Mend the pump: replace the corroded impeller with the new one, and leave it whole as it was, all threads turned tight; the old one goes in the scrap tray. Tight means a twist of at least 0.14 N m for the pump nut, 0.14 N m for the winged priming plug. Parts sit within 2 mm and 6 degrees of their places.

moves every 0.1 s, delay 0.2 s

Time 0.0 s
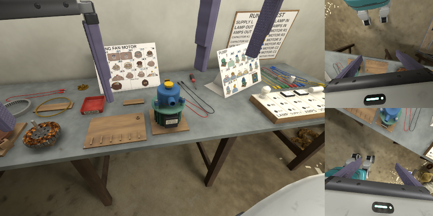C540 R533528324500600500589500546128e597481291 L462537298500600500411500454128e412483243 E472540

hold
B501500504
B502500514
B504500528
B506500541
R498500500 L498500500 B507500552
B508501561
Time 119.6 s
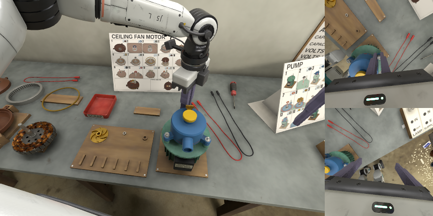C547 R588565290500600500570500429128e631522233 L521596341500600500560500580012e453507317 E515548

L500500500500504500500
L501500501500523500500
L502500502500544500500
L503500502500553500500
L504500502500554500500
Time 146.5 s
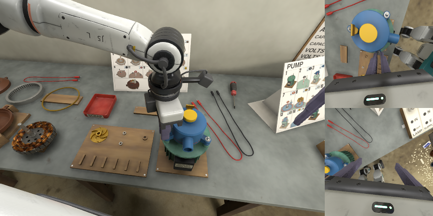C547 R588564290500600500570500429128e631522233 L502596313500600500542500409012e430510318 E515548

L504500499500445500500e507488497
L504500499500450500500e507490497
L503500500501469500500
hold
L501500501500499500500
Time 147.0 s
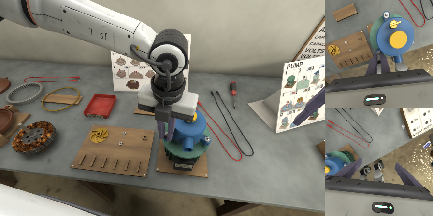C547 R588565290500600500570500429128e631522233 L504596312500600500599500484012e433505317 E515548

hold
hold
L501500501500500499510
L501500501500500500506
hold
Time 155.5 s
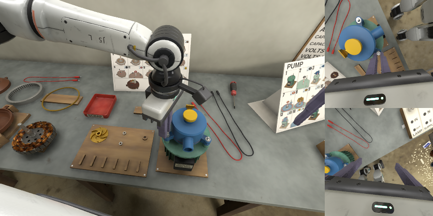C547 R588565290500600500570500429128e631522233 L502596315500600500481500402012e428514319 E515548

L501500496500446500500e503488497
L502500497500446500500
L503500497500446499500
L504500498500445499500
L504500498500445500500e507489497
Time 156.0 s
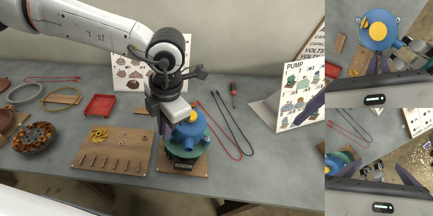C547 R588565290500600500570500429128e631522233 L502596313500600500568500426012e430509318 E515548

L504500499500450500500
L503500500500469500500
hold
hold
L501500501500500500500
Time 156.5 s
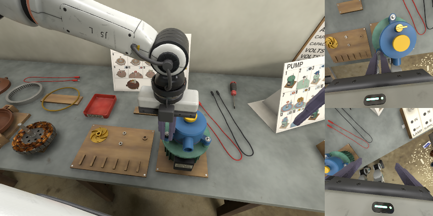C547 R588565290500600500570500429128e631522233 L504596312500600500599500487012e432505317 E515548

L501500501500500500510
L501500501500500500506
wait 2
L500500500
hold
L500500500500504500500
L498500500500523500500
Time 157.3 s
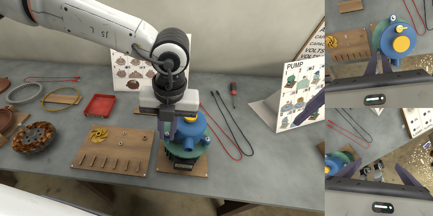C547 R588565290500600500570500429128e631522233 L504596312500600500599500488018e433505317 E515548

L496500501500544500500
L496501502500553500500
L497501503500554500500e495507502
L497500503500554500500
L498500503500554500500
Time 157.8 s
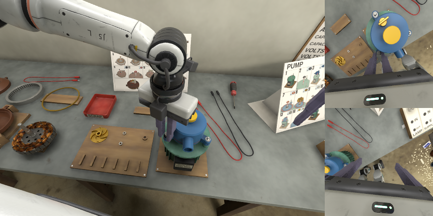C547 R588565290500600500570500429128e631522233 L503596313500600500563500422018e430510318 E515548

L499500504500555500500
L500500505500555500500e498507502
L501500504500554500500e499504501
L502500503500550500482
L501500502500531500500
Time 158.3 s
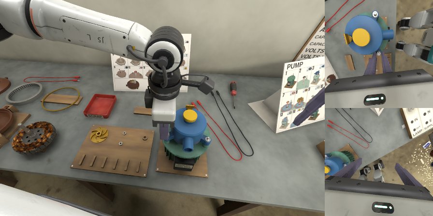C547 R588565290500600500570500429128e631522233 L502596315500600500474500404018e428514319 E515548

L500500501500511500500
hold
L500500501500496500500
L499500499500476500500
L499500498501455500500
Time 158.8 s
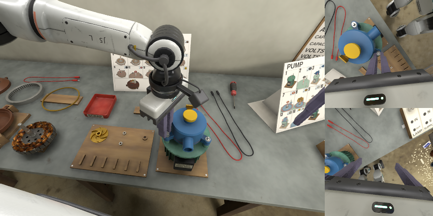C547 R588565290500600500570500429128e631522233 L502596316500600500441500419012e428515320 E515548

L499500497500447500500e501492498
L500500496500446500500
L501500496500446500500
L502500497500446500500e504489497
L502500497500445500500
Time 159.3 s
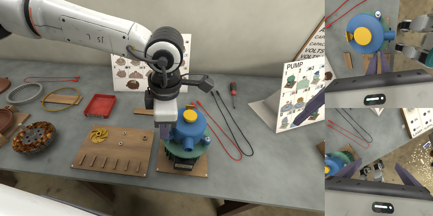C547 R588565290500600500570500429128e631522233 L502596314500600500532500405012e429512319 E515548

L503500497500445500500
L504500498500446500500
L504500499500450500510
L503500499500469500506
L501500500500489500500
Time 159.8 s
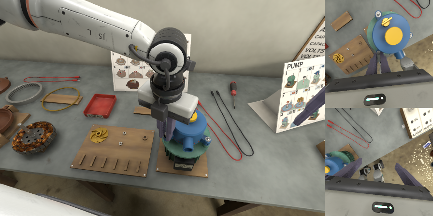C547 R588565290500600500570500429128e631522233 L504596312500600500595500470012e432507317 E515548

hold
hold
hold
L500500500500504500500e500497499
L498500500500524500500e498501500
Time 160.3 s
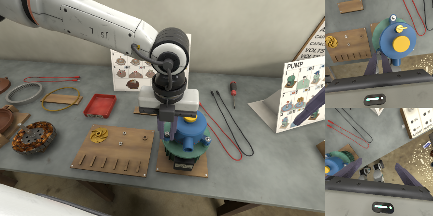C547 R588565290500600500570500429128e631522233 L504596312500600500599500488018e432506317 E515548

L497500501500544500500
L496500502500553500500
L497500503500554500500
L497501503500554500500e495507502
L498501504500554500500
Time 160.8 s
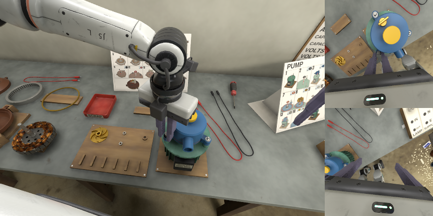C547 R588565290500600500570500429128e631522233 L503596313500600500563500422018e430510318 E515548

L499500504500555500500
L500500504500555500500
L501500504500554500500
L502500504500550500482e501504501
L501500502500531500500
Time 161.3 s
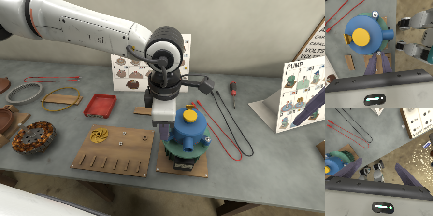C547 R588565290500600500570500429128e631522233 L502596315500600500474500404018e428515320 E515548

L500500500500511500500
hold
L500500500500496500500
L499500499500476500500
L499500497500456500500
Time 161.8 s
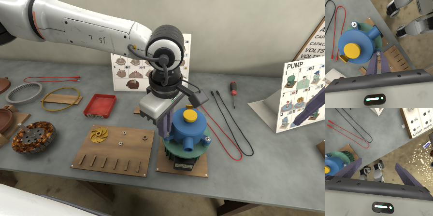C547 R588565290500600500570500429128e631522233 L502596316500600500440500420012e428515320 E515548

L499500497500447500500
L500500496500446500500e502491498
L501500496500446500500e503488497
L502500497500445500500
L503500497500445500500
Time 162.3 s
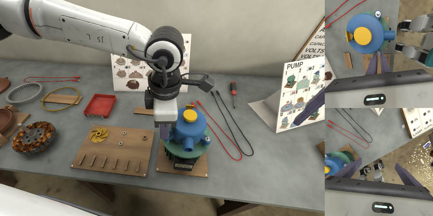C547 R588565290500600500570500429128e631522233 L502596314500600500522500402012e429511319 E515548

L503500497500446500500
L504500498500446500500
L504500499500449500510e507489497
L503500500500469500506
L501500500500490500500
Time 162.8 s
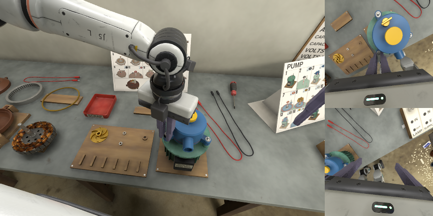C547 R588565290500600500570500429128e631522233 L504596312500600500598500479012e432506317 E515548

hold
L500500500500504500500
L499500501500524500500
L497500501500544500500
L496500502500552500500
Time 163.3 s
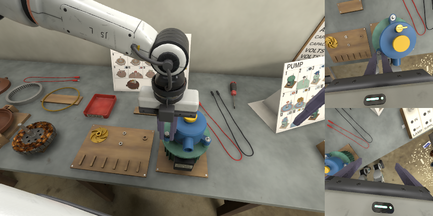C547 R588565290500600500570500429128e631522233 L504596312500600500598500480018e432507317 E515548

L496500503500554500500e494508502
L497500503500555500500e495506501
L498500503500555500500
L499500504500554500500
L500500505500554500500
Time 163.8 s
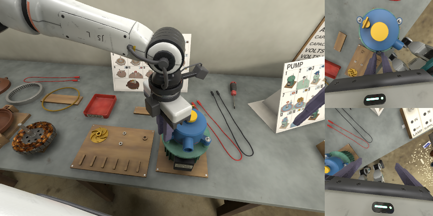C547 R588565290500600500570500429128e631522233 L502596314500600500535500406018e429511319 E515548

L501500504501554500500e500506502
L502500503500551500482e501503501
L501500502500531500500
L500500501500510500500
L500500501
